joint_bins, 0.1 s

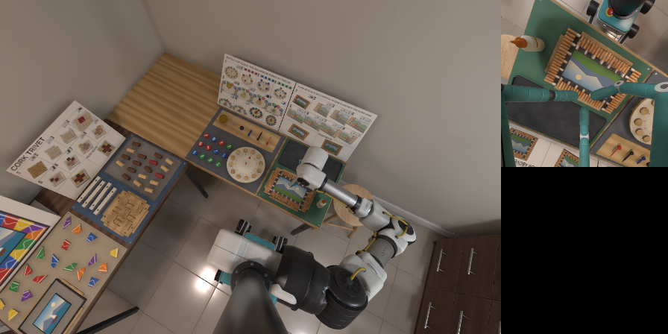R joints 51 36 -74 127 60 -101 -2, 418 -68 128, 0 0 -100, 9 100 0, 22, tips 0 -17 168, 15 8 168, -15 9 167. Torso joints 485. Camera 28 15 1178, 33 15 -93, 39 -92 0

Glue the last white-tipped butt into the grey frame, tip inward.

done
